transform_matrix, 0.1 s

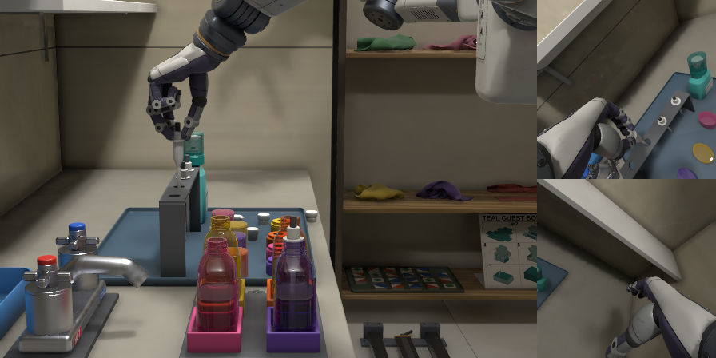R 569 -258 393, 0 0 -100, 100 0 0, 96, tips 15 -12 123, 21 106 124, 4 106 125, -13 107 122, -28 104 102. L 589 264 205, 6 -1 -100, -98 21 -6, 7, tips 15 -35 124, 23 -57 126, 6 -57 125, -10 -40 60, -21 -40 55. Base. Camera 244 1483 377, 16 -97 -19, -99 -17 0
right matrix: 0.000 1.000 0.000 0.569 1.000 0.000 0.001 -0.258 0.001 0.000 -1.000 0.393; gripper: 0.096; thumb: 0.015 -0.012 0.123; index: 0.021 0.106 0.124; middle: 0.004 0.106 0.125; ring: -0.013 0.107 0.122; little: -0.028 0.104 0.102
left matrix: -0.212 -0.976 0.056 0.589 -0.977 0.212 -0.010 0.264 -0.002 -0.057 -0.998 0.205; gripper: 0.007; thumb: 0.015 -0.035 0.124; index: 0.023 -0.057 0.126; middle: 0.006 -0.057 0.125; ring: -0.010 -0.040 0.060; little: -0.021 -0.040 0.055
base: 0.000 0.000 0.000

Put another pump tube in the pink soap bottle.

right matrix: 0.000 1.000 0.001 0.569 1.000 0.000 0.001 -0.258 0.001 0.001 -1.000 0.393
left matrix: -0.214 -0.975 0.054 0.587 -0.977 0.213 -0.010 0.270 -0.002 -0.055 -0.998 0.268; gripper: 0.000; thumb: 0.016 -0.044 0.121; index: 0.023 -0.053 0.124; middle: 0.006 -0.052 0.123; ring: -0.010 -0.041 0.058; little: -0.021 -0.040 0.054
